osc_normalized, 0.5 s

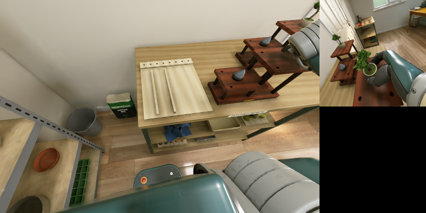R 409 -592 1047, 69 -34 -64, -44 -90 -1, 39, tips 15 18 124, 24 73 125, 6 71 125, -10 43 56, -22 42 51. Base. Camera 118 -20 1302, 52 -10 -85, -20 -98 0

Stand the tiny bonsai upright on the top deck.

[-0.021, 0.004, -0.070, 0.000, 0.000, 0.000, 0.49, 0.000, 0.000, 0.000, 0.000, 0.000, 0.000, 0.000, 0.000, 0.000, 0.000, 0.000, 0.000, 0.000, 0.000, 0.000, 0.000, 0.000, 0.000]
